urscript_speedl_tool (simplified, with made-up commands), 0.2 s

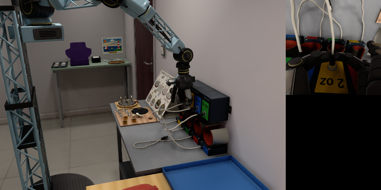R 220 490 1296, 6 100 2, -29 0 96, 3, tips 0 -16 158, 30 94 177, 0 11 161, -30 94 176. Camera 668, -1 32 95, 100 2 0

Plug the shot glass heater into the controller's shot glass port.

speedl(in_tool([-0.015, -0.003, 0.001, 0.00, 0.00, 0.00]), a=5)
rq_move(255)
set_thumb([0.000, 0.000, 0.000])
set_index([0.000, 0.000, 0.000])
set_middle([0.000, 0.000, 0.000])
set_ring([0.000, 0.000, 0.000])
